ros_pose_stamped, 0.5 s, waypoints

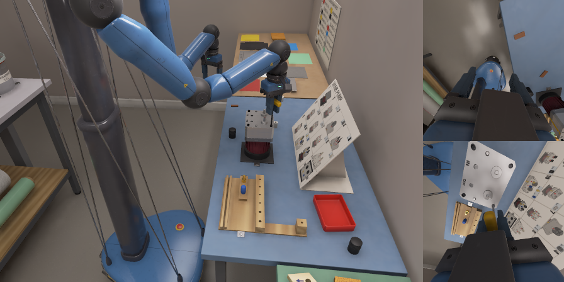R 520 97 1069, 0 1 -100, 84 54 1, 19. L 239 516 1003, 0 0 -100, 88 -47 0, 77. Base. Camera 430 -914 1650, -12 80 -59, 99 12 -3
right_pose: {position: {x: 0.5202, y: 0.0974, z: 1.0691}, orientation: {x: -0.481, y: -0.877, z: -0.004, w: 0.002}}
right_gripper: {position: 0.0194}
left_pose: {position: {x: 0.2391, y: 0.5157, z: 1.0031}, orientation: {x: 0.857, y: 0.515, z: -0.001, w: 0.001}}
left_gripper: {position: 0.0773}
base: {forward: 0.0000, left: 0.0000, turn_left: 0.000}

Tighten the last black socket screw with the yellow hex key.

right_pose: {position: {x: 0.5204, y: 0.0969, z: 1.0651}, orientation: {x: -0.084, y: -0.996, z: -0.004, w: 0.006}}
right_gripper: {position: 0.0003}
left_pose: {position: {x: 0.2391, y: 0.5156, z: 1.0031}, orientation: {x: 0.857, y: 0.515, z: -0.001, w: 0.001}}
base: {forward: 0.0000, left: -0.0001, turn_left: 0.000}
